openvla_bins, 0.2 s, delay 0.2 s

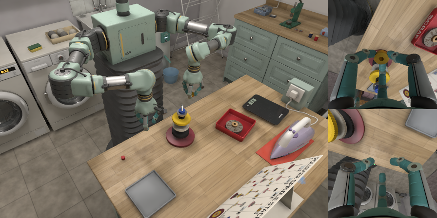R -74 63 1045, 1 73 68, -89 32 -34, 42, tips 0 -30 147, 25 14 147, -25 15 147. L 140 -76 1198, 0 73 68, 98 -14 15, 26, tips 0 21 145, 21 -12 146, -17 -9 146. Base. Camera 941, 0 -73 -68

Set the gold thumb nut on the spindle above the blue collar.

102 155 135 128 128 128 65 128 127 129 132 130 130 125 130 129 116 133 93 128 91 92 21 128 128 128 128 128 128 128 128 128 128 128 128
